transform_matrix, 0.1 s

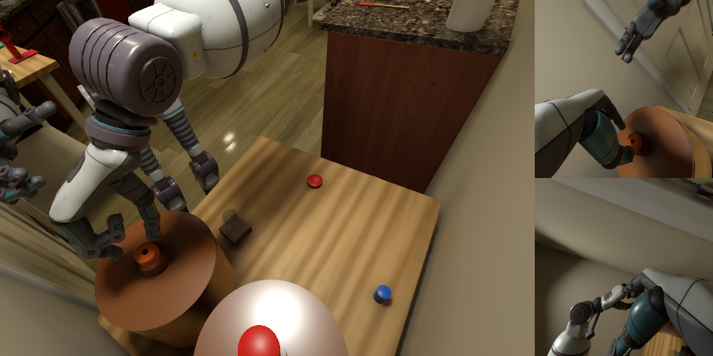R 411 -248 373, 56 80 21, 83 -54 -15, 119, tips 21 -14 152, 30 130 154, 6 130 155. L 615 -221 276, 24 -6 -97, 22 98 0, 21, tips 21 -29 153, 22 -87 155, 8 -54 92. Base. Camera 916 -162 628, -52 36 -77, 67 74 -11
right matrix: 0.002 0.831 0.557 0.411 -0.259 -0.537 0.803 -0.248 0.966 -0.146 0.214 0.373; gripper: 0.119; thumb: 0.021 -0.014 0.152; index: 0.030 0.130 0.154; middle: 0.006 0.130 0.155
left matrix: -0.944 0.221 0.244 0.615 0.214 0.975 -0.058 -0.221 -0.251 -0.003 -0.968 0.276; gripper: 0.021; thumb: 0.021 -0.029 0.153; index: 0.022 -0.087 0.155; middle: 0.008 -0.054 0.092
base: 0.000 0.000 0.000

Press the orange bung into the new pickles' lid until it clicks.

right matrix: 0.002 0.831 0.556 0.411 -0.258 -0.537 0.803 -0.247 0.966 -0.145 0.213 0.373
left matrix: -0.946 0.221 0.235 0.614 0.214 0.975 -0.056 -0.221 -0.242 -0.003 -0.970 0.277; gripper: 0.017; thumb: 0.021 -0.032 0.153; index: 0.022 -0.083 0.155; middle: 0.008 -0.055 0.093
